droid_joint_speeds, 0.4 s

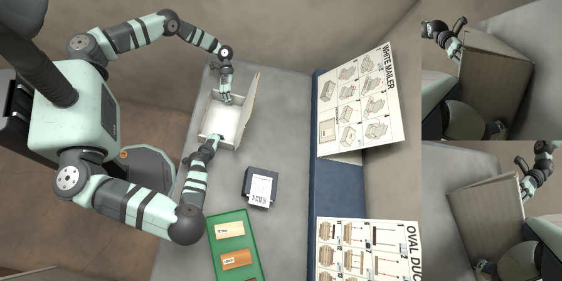R joints 103 33 38 117 -9 28 -112, 480 -50 833, 47 5 -88, 29 93 21, 6, tips 16 31 103, 18 50 104, 4 50 104, -10 53 102. L joints 93 27 21 54 -49 -53 -108, 568 167 833, 32 -36 -87, 45 87 -19, 7, tips 12 -32 104, 18 -51 105, 3 -51 106, -11 -52 103. Torso joints 706. Base. Camera 347 -388 1744, 11 37 -92, 99 -16 5

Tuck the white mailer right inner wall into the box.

[-0.01, 0.01, -0.01, -0.01, -0.02, -0.01, -0.02, 0.90, 0.006, -0.016, 0.008, 0.000, 0.015, 0.003, 0.000, 0.009, 0.003, 0.000, 0.006, 0.000, 0.00, 0.00, 0.01, -0.01, 0.00, -0.01, 0.00, 0.84, 0.002, 0.011, 0.000, -0.001, -0.012, 0.001, 0.000, -0.012, 0.001, 0.000, -0.011, 0.002, -0.002, 0.000, 0.000, 0.000]
